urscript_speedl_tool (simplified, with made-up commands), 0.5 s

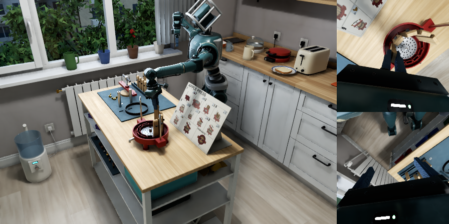R 65 640 2303, 1 100 0, 1 0 -100, 110. L -78 802 1487, 15 98 -9, -50 -1 -87, 11. Base. Camera 1000, 0 49 87, 100 1 0

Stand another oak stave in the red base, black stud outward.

right: speedl(in_tool([0.000, 0.000, 0.000, 0.00, 0.00, 0.00]), a=5)
right: rq_move(0)
left: speedl(in_tool([-0.008, 0.000, 0.033, 0.02, 0.00, 0.00]), a=5)
left: rq_move(255)
set_base([0.000, 0.000, 0.000])
